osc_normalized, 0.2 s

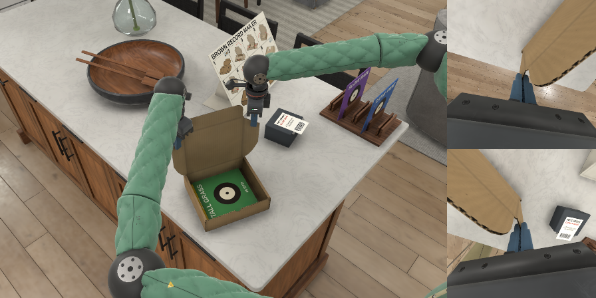R 867 -18 1157, 1 -1 -100, 75 -66 1, 2. L 924 243 1159, 2 0 -100, -96 -28 -2, 2. Base. Camera 141 614 2049, 56 -39 -73, -58 -82 0

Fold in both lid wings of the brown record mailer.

[-0.026, 0.022, -0.003, 0.002, -0.016, -0.235, 0.99, -0.035, -0.010, -0.003, -0.006, -0.010, 0.219, 1.00, 0.000, 0.000, 0.000]
